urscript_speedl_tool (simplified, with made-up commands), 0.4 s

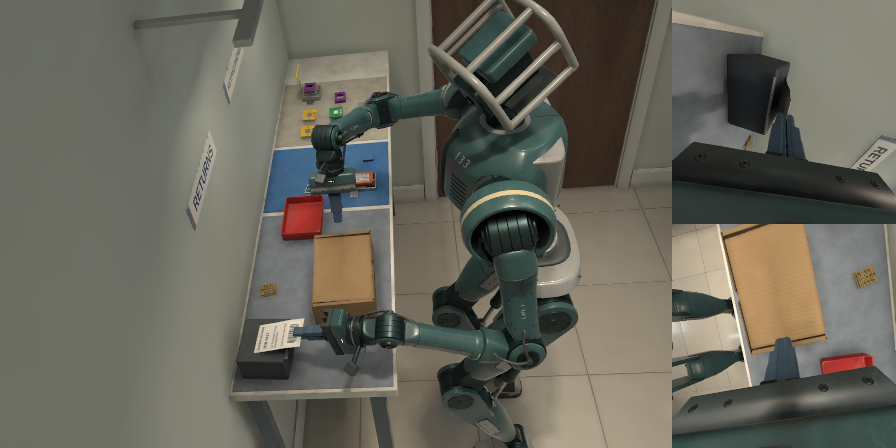R -149 1140 1180, 0 94 -34, -100 0 0, 0. L -241 1182 864, -97 18 19, -18 -98 2, 0. Base. Camera 1285, -9 70 71, 99 13 0

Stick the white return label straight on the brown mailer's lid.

right: speedl(in_tool([0.000, 0.000, 0.000, 0.00, 0.00, 0.00]), a=5)
right: rq_move(255)
left: speedl(in_tool([-0.053, 0.071, -0.053, -0.13, -0.27, 0.11]), a=5)
left: rq_move(255)
set_base([0.000, 0.000, 0.000])
